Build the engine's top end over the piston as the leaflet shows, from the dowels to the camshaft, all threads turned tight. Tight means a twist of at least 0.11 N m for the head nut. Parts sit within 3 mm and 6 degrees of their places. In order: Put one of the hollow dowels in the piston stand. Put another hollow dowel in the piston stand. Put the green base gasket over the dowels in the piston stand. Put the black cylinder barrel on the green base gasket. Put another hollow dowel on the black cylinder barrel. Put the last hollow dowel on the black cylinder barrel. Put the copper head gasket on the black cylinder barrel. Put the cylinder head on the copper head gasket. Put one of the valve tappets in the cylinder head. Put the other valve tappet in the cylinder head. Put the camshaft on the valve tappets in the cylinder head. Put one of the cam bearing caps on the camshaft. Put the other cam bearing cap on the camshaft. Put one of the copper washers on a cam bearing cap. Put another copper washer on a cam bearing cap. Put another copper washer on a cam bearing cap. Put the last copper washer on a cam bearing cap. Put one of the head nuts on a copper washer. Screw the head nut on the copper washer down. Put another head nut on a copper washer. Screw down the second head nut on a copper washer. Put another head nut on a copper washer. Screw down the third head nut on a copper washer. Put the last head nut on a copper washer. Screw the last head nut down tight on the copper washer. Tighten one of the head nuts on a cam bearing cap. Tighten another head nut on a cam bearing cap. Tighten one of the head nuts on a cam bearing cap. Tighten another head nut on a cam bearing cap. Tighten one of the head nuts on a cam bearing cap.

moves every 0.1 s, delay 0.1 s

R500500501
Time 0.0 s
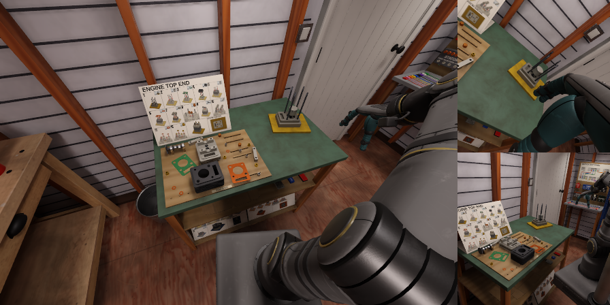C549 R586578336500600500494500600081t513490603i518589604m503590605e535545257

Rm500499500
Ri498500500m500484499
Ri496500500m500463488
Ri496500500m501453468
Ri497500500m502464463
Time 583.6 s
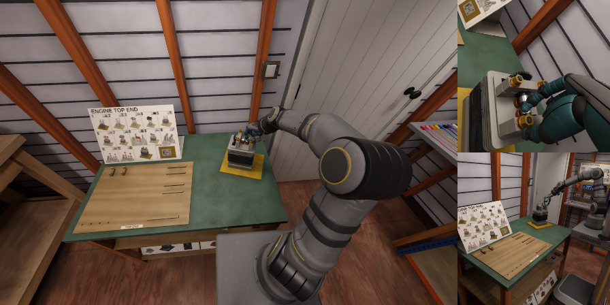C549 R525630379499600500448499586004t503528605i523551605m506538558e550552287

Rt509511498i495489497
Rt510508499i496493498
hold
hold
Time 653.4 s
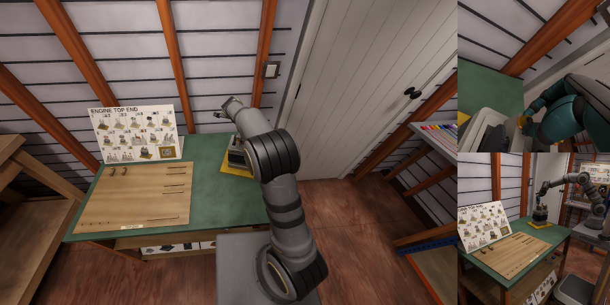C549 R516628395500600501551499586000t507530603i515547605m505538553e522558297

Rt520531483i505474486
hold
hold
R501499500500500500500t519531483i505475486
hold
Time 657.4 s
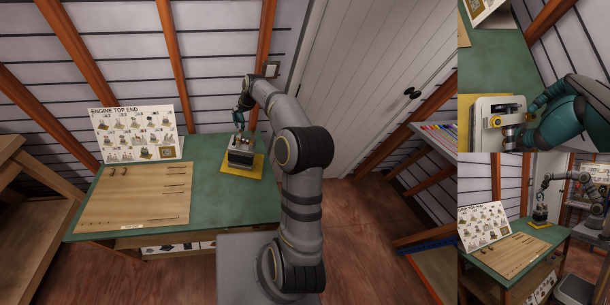C549 R513620388515596477446527580015t512520604i513559606m506536562e536561304

R499509487511458513500
R499509488509459513500
R500509490506463511500
R500509492504470508500
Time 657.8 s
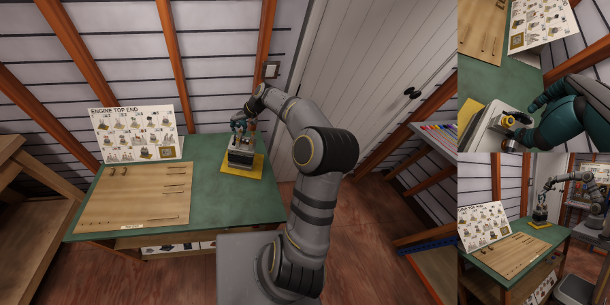C549 R512624385507600496411508545015t512520604i513559606m506536562e544559301

R500512495502481505500
R500516497501490502500
R500517499
R501516500
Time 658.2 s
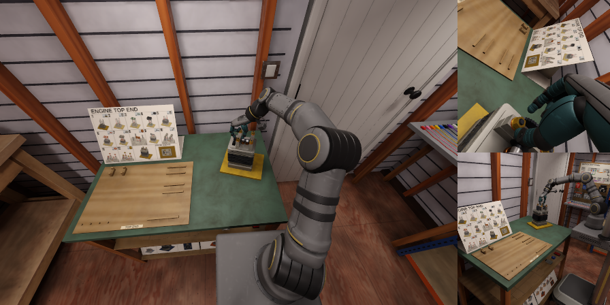C549 R511628383502600500403502524015t512520604i513559606m506536562e549562304

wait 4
R500500500
hold
hold
Rt500505500i500493500
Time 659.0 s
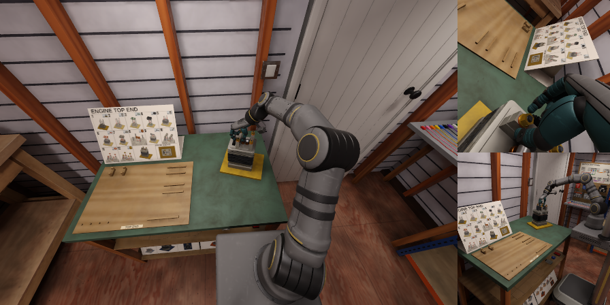C549 R511632383502600500403502524015t512520604i513559606m506536562e549563305

hold
Ri500493499
Rt500504500i501493499
Ri500498500
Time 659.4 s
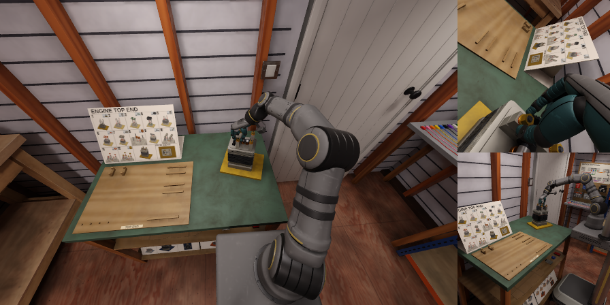C549 R511632383502600500403502524007t513524604i513552606m506536562e549563305

Rt500504500
Rt500504499i501494498
Rt501505498i502491497m500500499
R501500500500504501500t501506498i502490497m500500498
R502500500500511502500
R502500500500517502500m500500498
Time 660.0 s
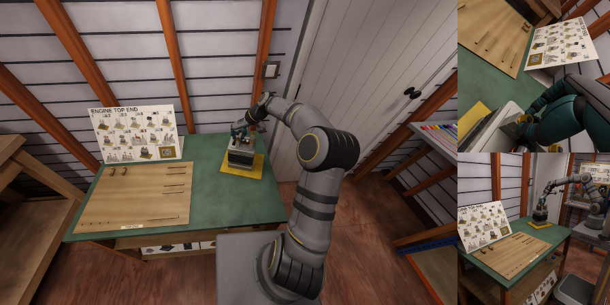C549 R511631383502600500403502525003t513527604i514549605m506536561e549563305

R502500500500521502500t500506499
R501500500500522501500
R501500500500523500500
R501500500500522500500
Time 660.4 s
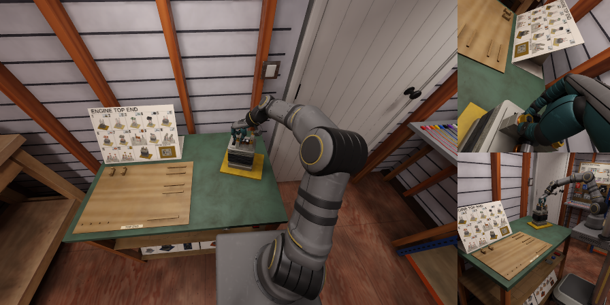C549 R511631383500600500411500546003t512528604i514549605m506537560e548559301

R502500500500522500500t502507498i501491497m500500499
R502500500500522500500t503509497i501490497
R502500500500522500500t503510497i501489496m500500499
R501500500500522500500t503510497i501487496m500500499
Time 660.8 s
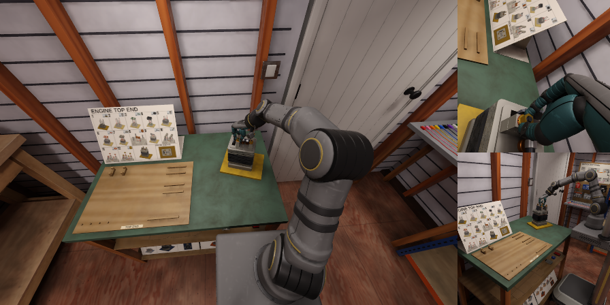C549 R511631383500600500426500568002t512528604i514549605m506537559e545556296

R501500500500522500500t503511497i502486495m500500499
R501500500500522500500t502512496i502485494m500500499
R501501500500522500500t502514495i503484494m500500499
R501500500500518500500
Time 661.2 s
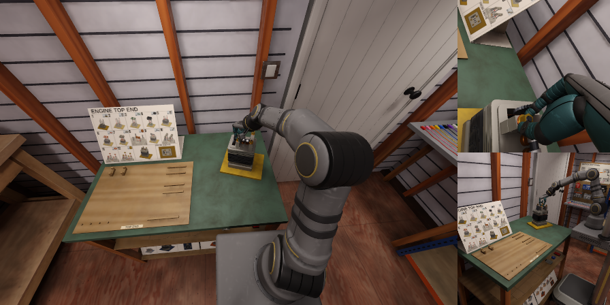C549 R511631383499600500447500585002t513529604i513549605m506537558e541553291

R501500500500511500500t502516494i503483493m500500499
Rt503517494i503482492
Rt504518493i503481491m500500499
hold
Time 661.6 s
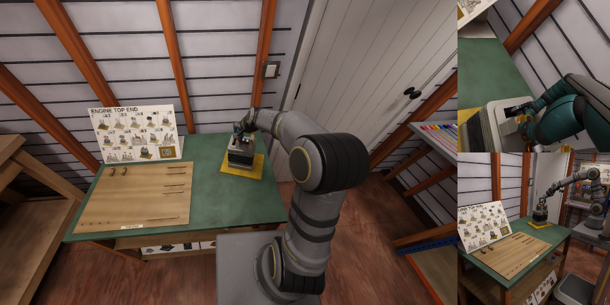C549 R513628381499600500461500592001t512529604i513549605m506537557e540549288

Rt504520492i504479491m500501499
R501500499t503521491i503478490m500501499
hold
Rt503522490i504476488m500500499
Rt504523490i505475487
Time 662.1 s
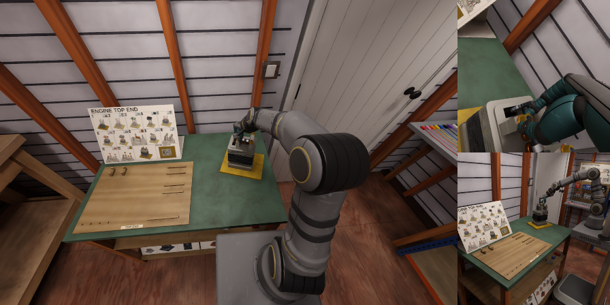C549 R511631383499600500462499592001t513529604i514549606m506538555e538552289

hold
Rt504525489i505473486m500500499
Rt504526487i506473485
hold
Rt504527487i506471484m500500499
R501500500500504500500
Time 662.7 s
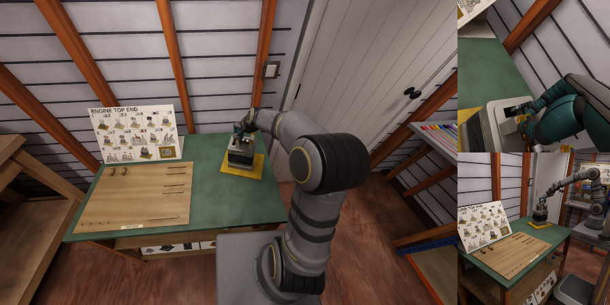C549 R511631383499600500462499592001t513529604i513548605m506537554e538552289

R501501500500512500500
R501501499499518500500
R501501499499521500500
R501501499499522500500
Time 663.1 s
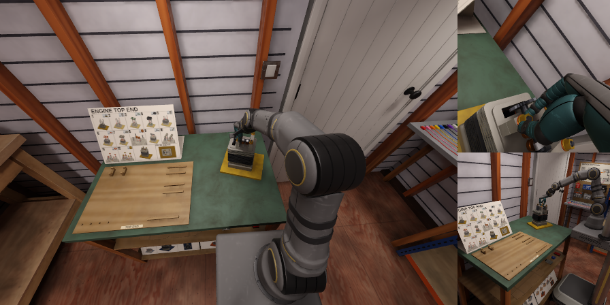C549 R511631383499600500475500597001t513529604i514548605m506538554e536552288

R501500499500522499500
R501500499500523499500
R501500499500523500500
R502501499500523500500
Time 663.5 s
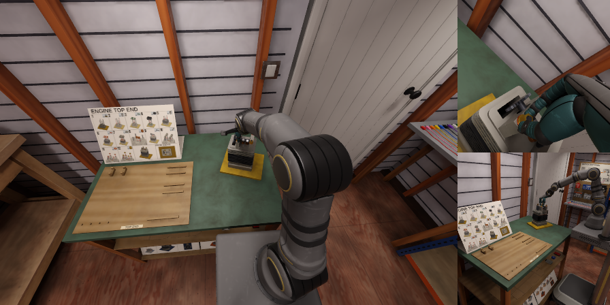C549 R511631383500600500502500600001t513529604i514548605m506538554e530552287

R502501499500522500500
R501500499500522499500
R501500499500522499500
R501500499500523500500
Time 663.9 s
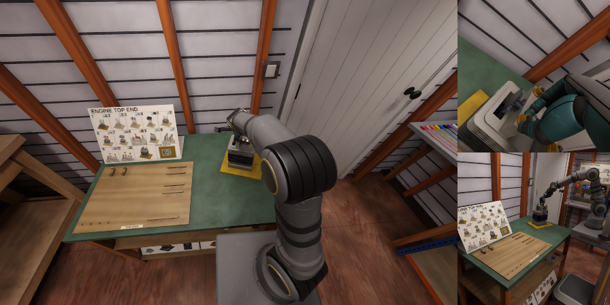C549 R513628380499600501527499596001t513529604i514548605m506537554e528549284

R501500499500523500500
R501500499499519500500
hold
hold
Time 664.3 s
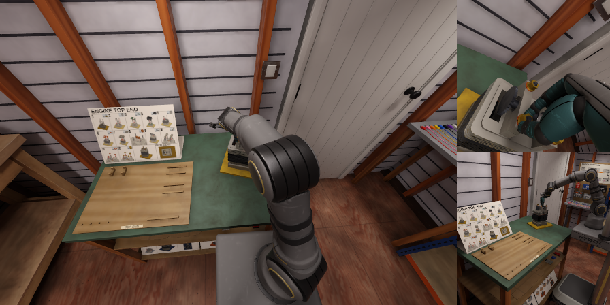C549 R513628380500600501550499587001t513529604i514548605m506537554e523551286

R501500499500501500500
hold
hold
hold
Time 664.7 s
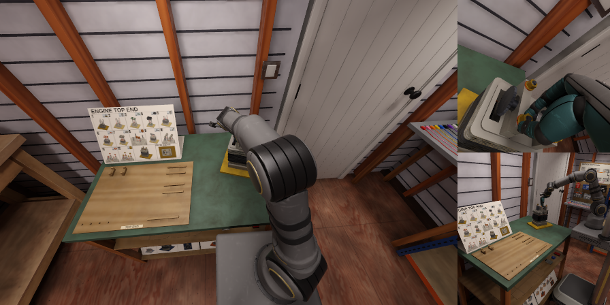C549 R513628380500600501552499586001t513529604i514548605m506537554e522551286

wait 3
R501500499499507500500
R501500498499515500500
R501500498499521500500
R501500498500522500500
R501500498500522500500
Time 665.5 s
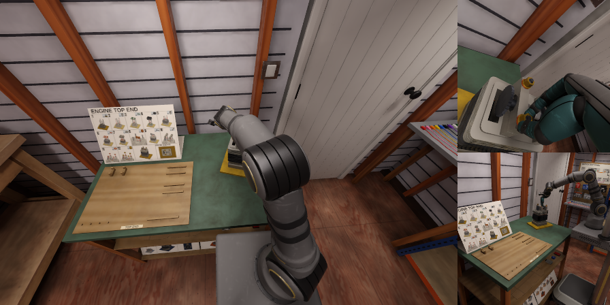C549 R512631383500600501564500577001t513529604i514548605m506537554e518556290

R500500499500522500500
R500500499499523500500
R500500499499523500500
R500500498500523500500
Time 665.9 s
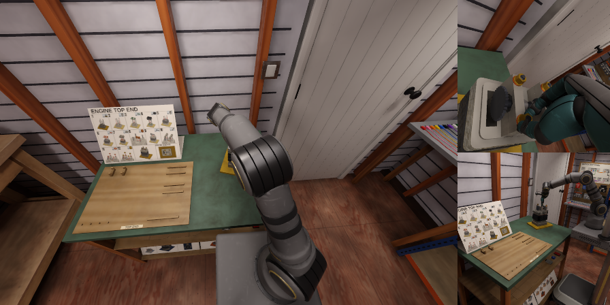C549 R512631382500600501582499557001t514529604i514548605m506537554e514559293

R500500498500522500500
R500500498500522500500
R500500499499522501500
R500500498499522501500
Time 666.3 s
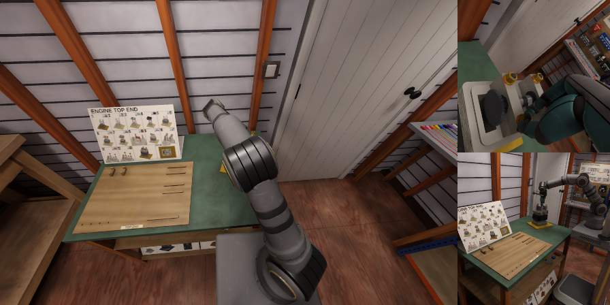C549 R512631382501600501594499533001t514529604i514548605m506537554e510564298

R500500498500521501500
R500500498500515500500
hold
R500500499
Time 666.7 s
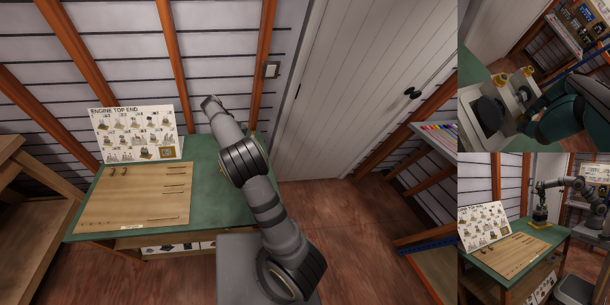C549 R512631382500600501600500509001t514529604i514548605m506537553e508569302

hold
hold
hold
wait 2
Rt502515495i503485494
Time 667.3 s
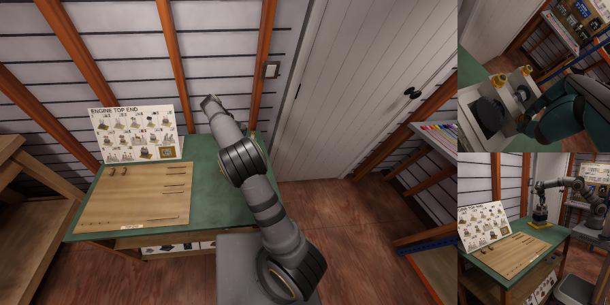C549 R512631382501600501600499507001t514529604i514548605m506537553e508570303

Rt500499500i500499500
Ri499501500
Rt499499500i498501500
Rt500498499i499501499
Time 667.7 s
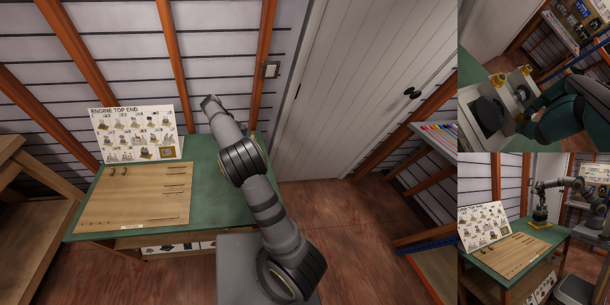C549 R512631382501600501600499507004t515527604i514550606m506537553e508570303

Ri500502499
Rt499492500i499508499m500500502
Rt499494501i499509500m500498504
Ri500506500m500499506
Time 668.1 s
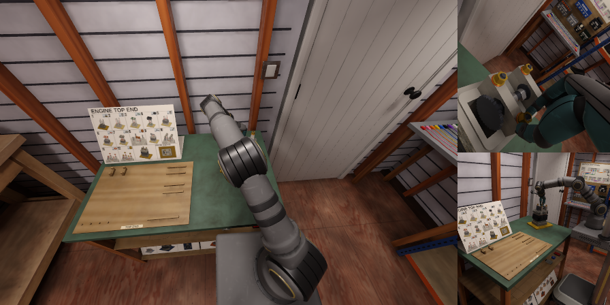C549 R511632382500600501600500507008t514524604i513553605m506537554e508570303

Ri500502500m499500505
Ri500499500m499501505
hold
Rt499500500m500500502
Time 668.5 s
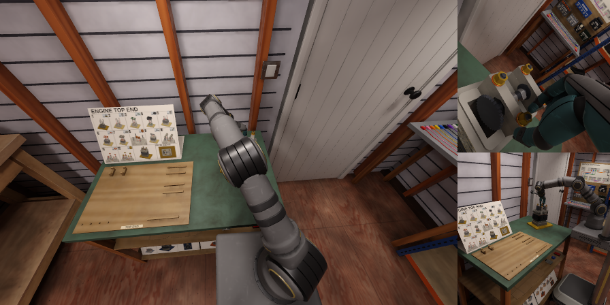C549 R513628380500600501600500508015t513520605i513559605m505537560e510567301

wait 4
R502499500
hold
hold
hold
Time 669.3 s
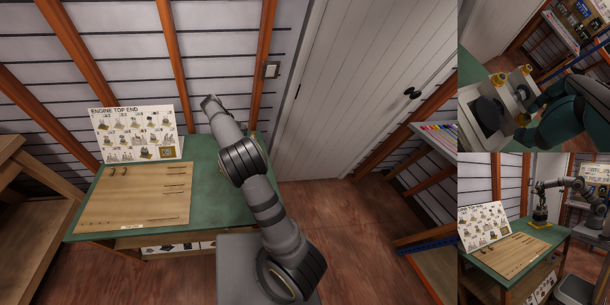C549 R513628380500600501600500508015t513520605i513559605m505536562e510567301

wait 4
R501500501499494500500
R501500502499488501500
R500500502499479501500
R501499502500472500500
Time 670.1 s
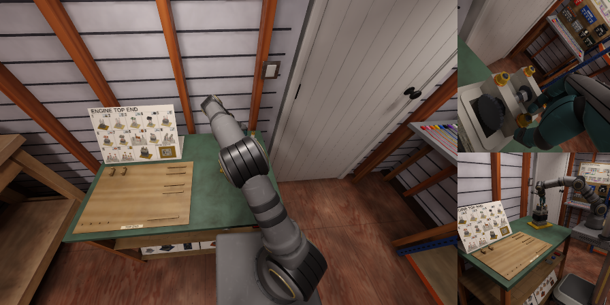C549 R513628380500600500599500517015t513520605i513559605m505536562e510566300

R501499501500465500500
R501499501500461500500
R501500501500459500500
R501500501500458500500
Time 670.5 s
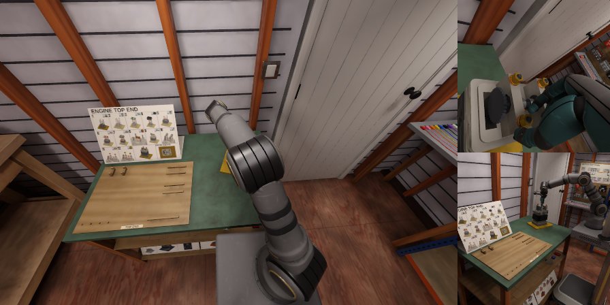C549 R513628381500600499583500556015t513520605i513559605m505536562e514558294

R501500501500458500500
R501499500500458501500
R500499500500458501500
R500500501500458501500
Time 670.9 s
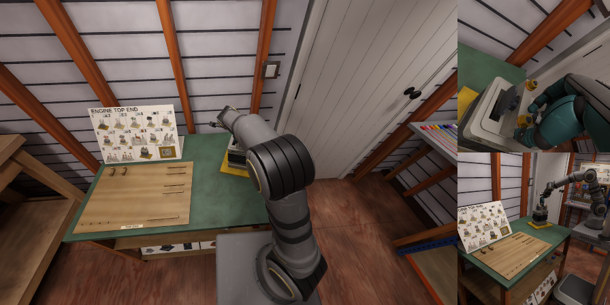C549 R512632383500600499546500589015t513520605i513559605m505536562e520555290

R501500501500458500500
R501500501500458500500
R501500501500458500500
R501500501500458500500
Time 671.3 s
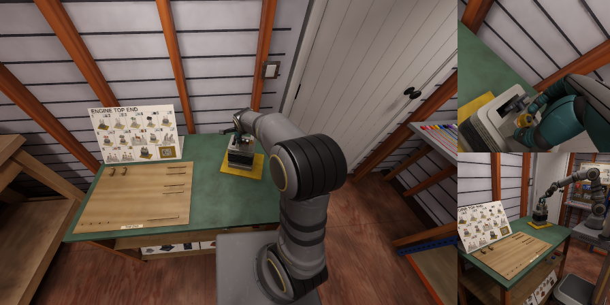C549 R511632383501600499497501600015t513520605i513559605m505536562e529552288

R501500501500457500500
R501499501500457500500
R500499501500457501500
R500499502500457501500
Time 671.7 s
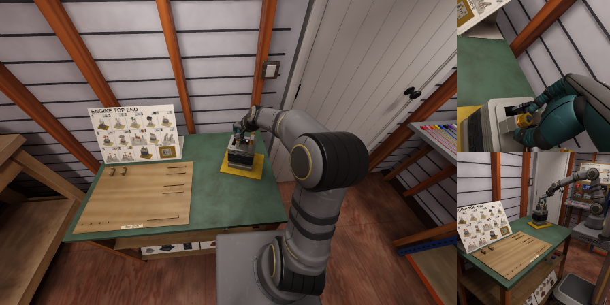C549 R512632383501600500449501586015t513520605i513559605m505536562e539553291

R500499501500457501500
R500500501500457501500
R500500500500457500500
R500500500500458500500
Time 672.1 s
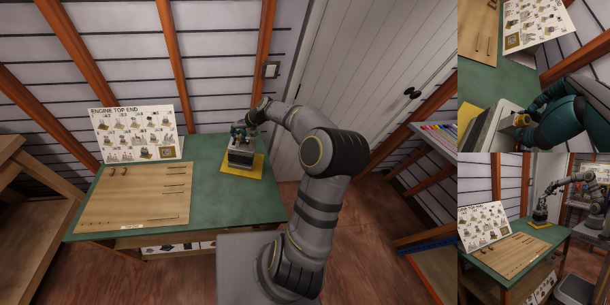C549 R511631383500600500413500549015t513520605i513559605m505536562e547558299

R501500500500462500500
R501500500500468500500
R500500500500475500500
R500500500500482500500
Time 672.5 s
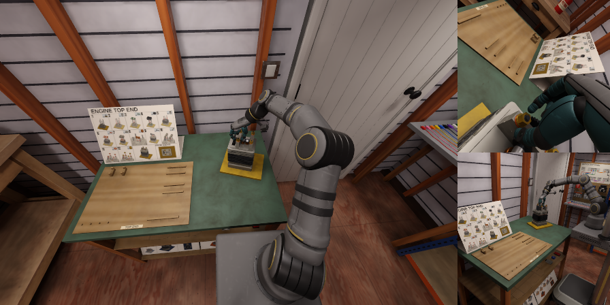C549 R511631383500600501400500506015t513520605i513559605m505536562e550567308

R500500500500490500500
hold
hold
hold
